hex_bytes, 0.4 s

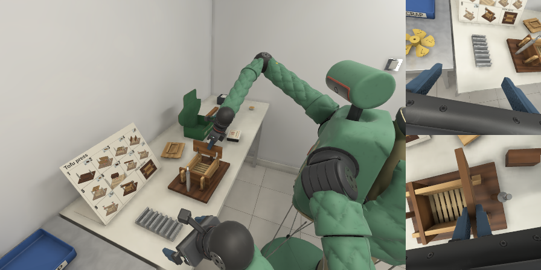R 38 596 911, -32 93 16, 44 0 90, 11. L -53 521 347, -52 66 54, 67 -8 74, 110. Base. Camera 753, 0 50 87, 100 0 0

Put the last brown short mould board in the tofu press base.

7B57F58C9800800800FED800800800800800800000800800800
